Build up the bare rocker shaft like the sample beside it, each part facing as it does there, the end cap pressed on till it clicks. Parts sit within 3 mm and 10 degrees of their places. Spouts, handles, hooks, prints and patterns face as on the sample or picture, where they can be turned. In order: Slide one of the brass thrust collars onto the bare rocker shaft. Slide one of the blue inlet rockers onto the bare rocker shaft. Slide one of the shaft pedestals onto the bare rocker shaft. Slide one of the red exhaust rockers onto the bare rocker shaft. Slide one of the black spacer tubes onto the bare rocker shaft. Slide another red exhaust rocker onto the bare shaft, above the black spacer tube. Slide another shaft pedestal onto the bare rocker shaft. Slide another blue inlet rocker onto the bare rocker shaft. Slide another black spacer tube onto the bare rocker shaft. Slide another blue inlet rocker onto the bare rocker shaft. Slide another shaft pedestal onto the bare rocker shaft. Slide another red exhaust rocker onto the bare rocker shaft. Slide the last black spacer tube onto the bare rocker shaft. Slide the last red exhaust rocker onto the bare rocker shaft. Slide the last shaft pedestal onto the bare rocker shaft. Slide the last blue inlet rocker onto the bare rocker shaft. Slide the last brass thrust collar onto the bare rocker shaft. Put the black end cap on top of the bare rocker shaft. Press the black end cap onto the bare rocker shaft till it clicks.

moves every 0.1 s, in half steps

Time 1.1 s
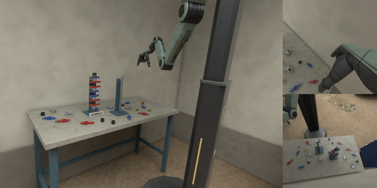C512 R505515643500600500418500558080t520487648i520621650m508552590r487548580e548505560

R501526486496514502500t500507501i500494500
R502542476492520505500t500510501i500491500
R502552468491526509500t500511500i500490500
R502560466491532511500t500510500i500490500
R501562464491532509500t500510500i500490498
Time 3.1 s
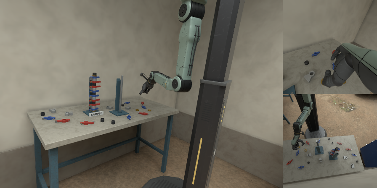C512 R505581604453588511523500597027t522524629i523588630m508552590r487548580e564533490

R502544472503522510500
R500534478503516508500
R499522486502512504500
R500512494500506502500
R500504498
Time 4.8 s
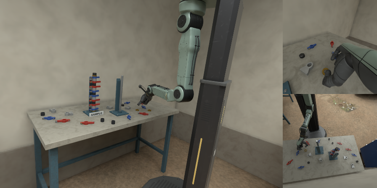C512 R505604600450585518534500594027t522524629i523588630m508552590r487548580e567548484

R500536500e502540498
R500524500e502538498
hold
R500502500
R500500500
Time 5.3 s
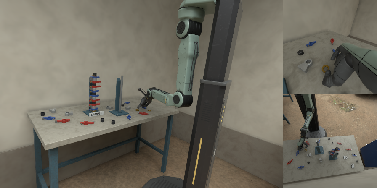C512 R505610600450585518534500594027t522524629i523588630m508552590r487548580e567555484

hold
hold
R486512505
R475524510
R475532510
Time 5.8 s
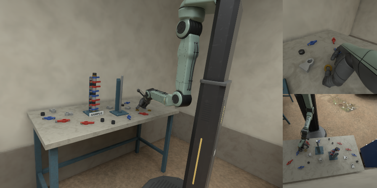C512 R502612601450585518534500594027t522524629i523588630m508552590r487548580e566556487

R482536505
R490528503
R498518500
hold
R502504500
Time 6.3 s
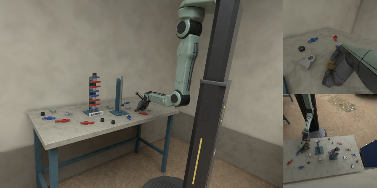C512 R500619602450585518534500594027t522524629i523588630m508552590r487548580e565556489

hold
hold
R500502500i499500500
R500504500
hold
R500504498
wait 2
R500502500
R500500500t500502500i500499501
Rt500505500i501496500
Ri501495500
Rt500504500i501495500
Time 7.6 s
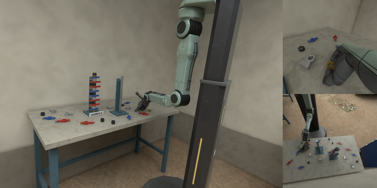C512 R500619602450585518534500594022t522527629i523585630m508552590r487548580e565556489

Ri500495500
Rt500502500i500495500
Rt499502500i500495500
Rt500499500i500499500
Rt500501499i500499499m500500497r500500498
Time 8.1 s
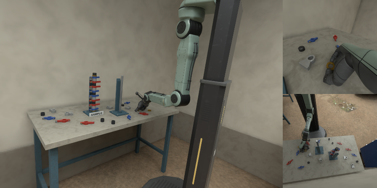C512 R500619602450585518534500594017t522530629i523579631m508552590r487548580e565556489

Ri500499499m500499496r500500496
R500500500t500504499i500497499
R500494500m500500496r500500496
R500490500i500496499m500500496r500500497
R500486500m500500496r500500497
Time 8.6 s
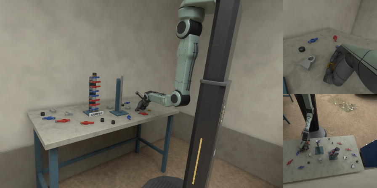C512 R500618602450585518534500594014t522532628i523578630m508552584r487548575e565556489

R500482500t500503499i500496499m500500496r500501497
R500480500r500501497
R500480500m500501497
R500480500t500502500r500501498
R500484500i500498500m500501500r500501500
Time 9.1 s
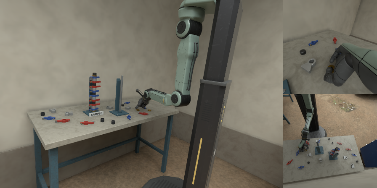C512 R500612602450585518534500594010t523535628i524575629m508553579r486550571e565556488

R500492500t500502500i500498500
Rt500502501i500499502m500500511r500498510
Rt499504501i500497501r500498509
Rt499504501i500496501m500500508
Rt500504500i501495500
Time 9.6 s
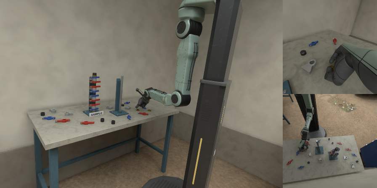C512 R500611602450585518534500594004t522539629i524571631m508553589r487548579e565556488

Rt500504500i500495500
Ri500495500
Rt500504500i501495500
Rt500504500i500496500
Rt500501500i499504500
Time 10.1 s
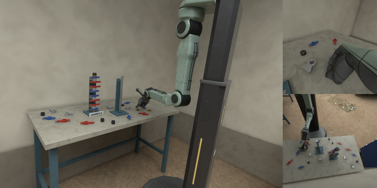C512 R500611602450585518534500594000t522544629i525564631m508553589r487548580e565556488

R510498495t500496500i499508500
R519496491t500492499i499511499
R521498490t500489501i499511499
R516498493t500489500i498511500
R510500493t500489500i498511500
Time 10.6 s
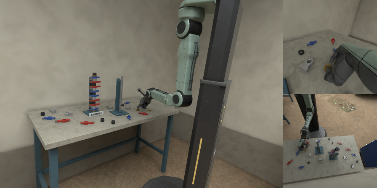C512 R504611600450585518534500594013t522534629i523579630m508553590r487548580e567555485

R506500496t500490501i499509500
Rt500494500
hold
hold
hold
R487518509
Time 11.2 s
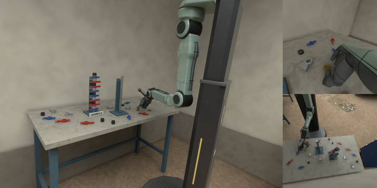C512 R505611599450585518534500594026t522525629i522588630m508553590r487548580e567555484

R477534518
R481538513
R492532505
R500516500
R502504498
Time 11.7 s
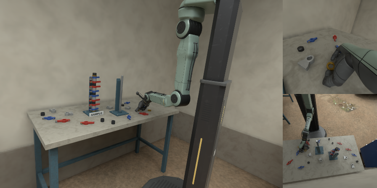C512 R501619602450585518534500594026t522525629i522588630m508553590r487548580e565556489

hold
Rt500502500i500498500
Rt500505500i500495500
hold
R500500500t500504500i500495500
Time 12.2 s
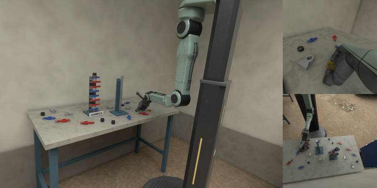C512 R501619602450585518534500594021t522528629i523584630m508553590r486548580e565556489

Ri501495500
Rt500502500i501495500
Rt500502500i501495500
Rt500499500i500499500
Rt500501499i500498499m500500498r500500498
Rm500499496r500500496
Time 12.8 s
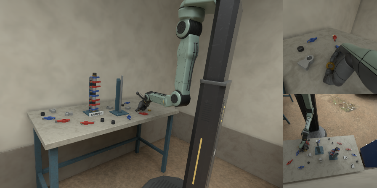C512 R501619602450585518534500594017t522530629i523578631m508553589r487548579e565556489

Rt500504499i500497499
R500496500m500500496r500500496
R500490500i500496499m500500496r500500497
R500484500t500503499m500500496r500500497
R500482500t500502499m500500497r500501497
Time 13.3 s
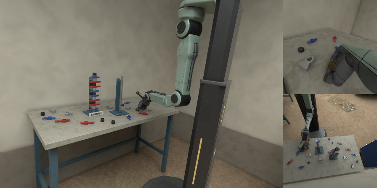C512 R501617602450585518534500594014t522532629i523578631m508552583r487548574e565556489

R500480500m500501498r500502498
R500480500m500501500r500501500
R500480500i501497499
R500482500
hold
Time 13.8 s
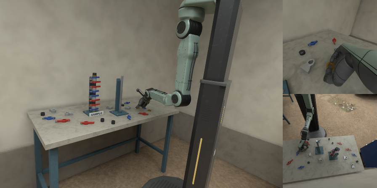C512 R501612602450585518534500594014t522532629i524578631m508553581r487550572e566556488

hold
hold
hold
R500474500
R500444500
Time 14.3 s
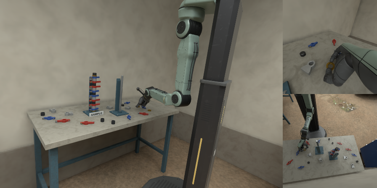C512 R501607602450585518534500594014t522532629i524579631m508553581r487550572e566556488

R498420498
R494408496
R485404489
R477402482i500496498
R468404474498498500500
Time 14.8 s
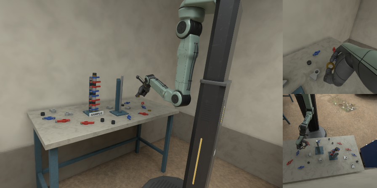C512 R498582599450585518534500594014t522532629i523578631m508553581r487550572e566556488

R462408471t500502499i500495498m500500499r500500499
R460410467498498500500i501495498m500500498r500501498
R457412465496498500500t500503498m500500497
R455414463r500501498
R453414461496496500500
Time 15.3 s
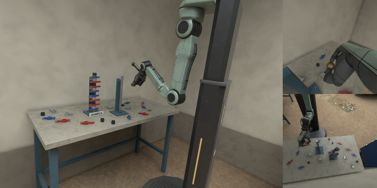C512 R486557589450585516533502594014t522532629i523578631m508553579r486551570e560556496

R451416461
R449418459496498498500
R449420457496498498500
R449424459
R451436461498496500500
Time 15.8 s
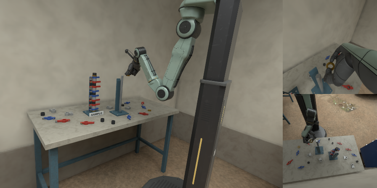C512 R472536578450586513531503595014t523532629i523578631m508553578r486551569e543553507

R453450461
R460472467496498500500
R466492472
R479508483
R489518493t500501499i500496499
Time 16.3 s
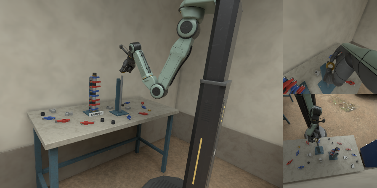C512 R464531571450586511530505595014t523532629i523578631m508553578r486551569e534550508

R498516498m500500502r500499502
R500510498
Rm500500503r500499503
R500502500
hold
hold
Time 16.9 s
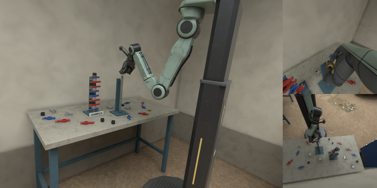C512 R463534570450586511530505595014t523532629i523578631m508553582r487550572e536551507

R500504502496500498500
R498512504494500498500
R498518504
R500524500
R500526498
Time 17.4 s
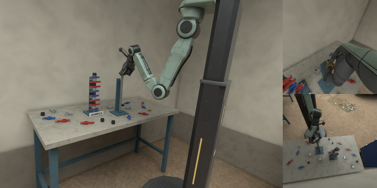C512 R463538571451587509530508595014t523532629i523578631m508553582r487550573e537551507

R500530500
R500546500
R500566500
R500580502
R500590502
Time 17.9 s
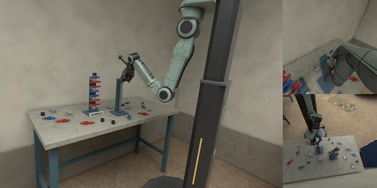C512 R463553571451587509530508595015t523532629i523578631m508553582r487550573e546554501

R500594500
R500592500
R500592500
R500594500
R500594500
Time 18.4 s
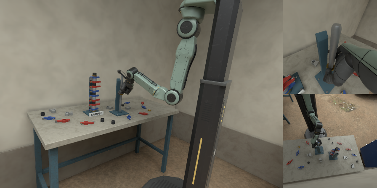C512 R463579571451587509530508595015t523532629i523578631m508553582r487550573e557555495

R500592500
R502592500
R502590500
R500582500
R500570500i501496498
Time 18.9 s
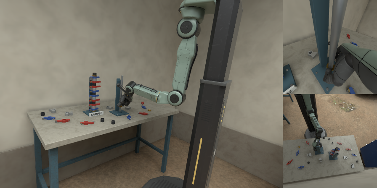C512 R463605571451587509530508595015t523532629i523578631m508553582r487550573e561556493

R500550500t499503499m500500499r500500499
R502532500t499503498m500500498
R502516500i501495498r500501498
Rt500502498i501497498
R500502500i500497499r499500500
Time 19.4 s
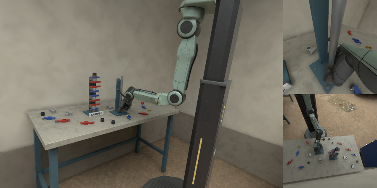C512 R463612571450586509530507595015t522532630i524578631m508553580r487550571e560556493

Rm500500501r500499501
Rt500501499r500500501
Ri501499500m500500501r501500500
Rt500499500i501500500m500500499r500501499
Ri500501500m500500499
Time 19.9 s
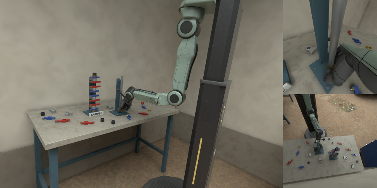C512 R463613571451586509530507595015t523532629i524578630m508553581r487550571e560556494

Rt500498500
Ri500502500
Rt500496500i500504500
Rt500494500i499508500m500500503r500499503
Rt500496500m500499506r500498505
Rm500500507r500499506
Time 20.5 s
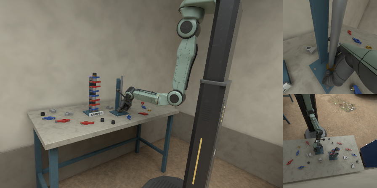C512 R463613571451587509530508595024t523526629i523585631m508553581r486550572e560556494

R504498500i499501500m500500506r500499505
R522494492r500499504
R541490487m500500502
R553484484
R555484482m500500501
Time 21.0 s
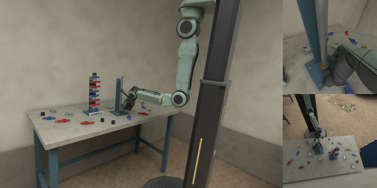C512 R471611568451587509530508595026t523525629i522587630m508553589r486548579e567556489

R543490487
R528494492
R514496497
hold
hold
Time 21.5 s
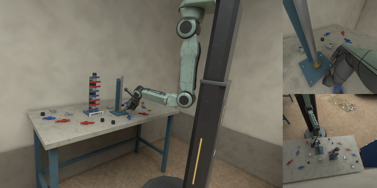C512 R478609566451586509530508595026t523525629i522587630m508553590r486548579e574555486

hold
Rt500500501i500501502
Rt500495509i498509511
Rt501481518i497523518
Rt500470517i498530515
Rt500469508i500522506
Rt497482501
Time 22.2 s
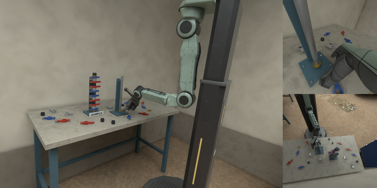C512 R478609566451587509530508595071t523496649i519619650m508553590r486548579e573555486

Rt497493499i501506499
Rt497497499i500505499
hold
R500500506500498500500t500505501i500493502
R500494528500494500500t500510501i500488501
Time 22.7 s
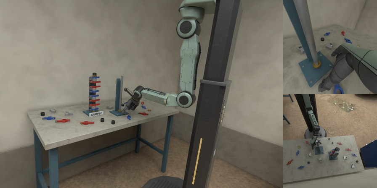C512 R478609566451587509530508595082t519488647i520625648m508553590r486548579e573555486

R500488556500490500500t500513501i500490501
R502484582502486498500t500512500i500492500
R503482598504482498500t500511500i500493500
R503478606504480498500t500510500i500490500
R504478608504480498500t500511500i500490500
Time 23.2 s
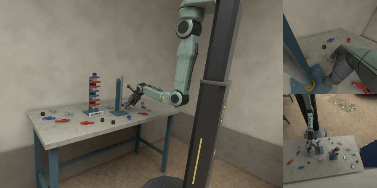C512 R479604589451587502515506599053t520507649i520606650m508553590r486548579e563556493

R502480608504482500500t500511500i500489500
R501482606504482498500t500510500i500489500
R501484606504480498500t500510500i500489500
R501486606504480500500t500498500i500498500
R504488608504482500500t500502500i500496500m500500498r500500499
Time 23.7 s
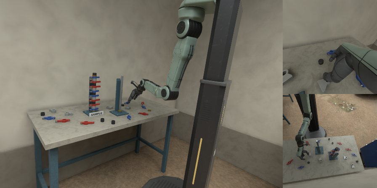C512 R479600619452587495495503600031t520521649i520591650m508553590r486548579e552552515

R503490606504482498500t500499500i500498500m499500500r500500501
R501496598504482498500t500504500i500495500m500500501
R499502592504484500500t500505500m500500501r500500501
R498510578504488500500t500501500i499499500
R499516564502490498500t500504499i500495499m500500499r500500498
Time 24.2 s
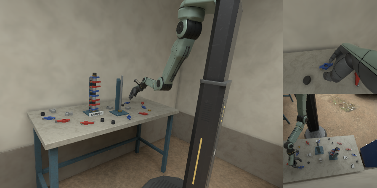C512 R480599645453588489479501598027t520524649i520588650m508552590r486548580e546541542

R497522540502494498500t500501500i500499500m500500501r500500499
R493524519502498500500i500498500m500500501
R494522504t500504500i500495500m500500498r500501499
R496512500t500501500i499500500m500501500r500500501
R498506498
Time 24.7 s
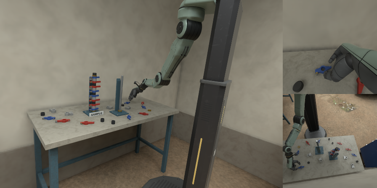C512 R479605652454588489476500597022t520527649i520583650m508552588r486549579e544534551

Rm500500501
Ri500501500
hold
R498502500
R486510497500502500500
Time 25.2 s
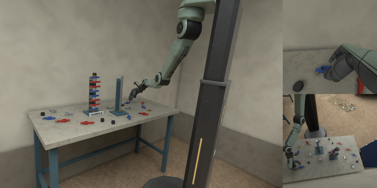C512 R479605652454588489476500597024t520526649i520586650m508552589r486548580e543534551

R474520494500504500500
R473528492500506500500
R479532493
R488528495500502500500
R496522498
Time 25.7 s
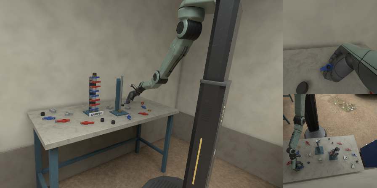C512 R473613650454588490480500598024t520526649i520586650m508552589r486548580e539532553

R502514500
hold
Rt499500500
Rt499501500i500499500
Rt499505500i500495500
hold
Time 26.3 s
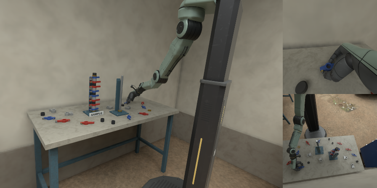C512 R474614650454588490480500598023t520526649i520585650m508552589r486548580e539531554

Rt499505500i500495500
Rt499504500i501495500
Rt499504500i501495500
Rt499505500i501494500
Rt499501500i500498500
Rt499508498i500493498m500500499r500500499
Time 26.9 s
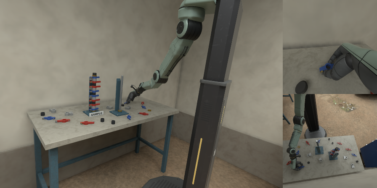C512 R474614650454588490480500598015t521531649i521579651m508552589r486548580e539531554

R498502500t500515496i502486496m500500496r500500496
Rt501520494i503481494
R498494500m500500496r500500496
R500486500t501520495i503481494m500500496r500500497
R500476500t501514497i502485496m500500496r500500497
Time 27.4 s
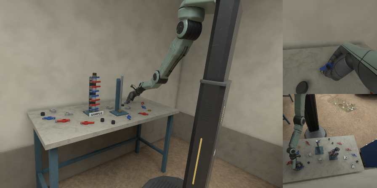C512 R473613650454588490480500598013t520533648i521577650m508553584r486548575e539532553

R500470500t501508499i501491498m500500496r500501497
R500470500t501510498i501490497m500500496r500501497
R500476500t502512497i502488497m500500496r500501497
R500488500t502515496i502486496m500500497r500501497
R500496500t502517496i502484496m500501498r500501497
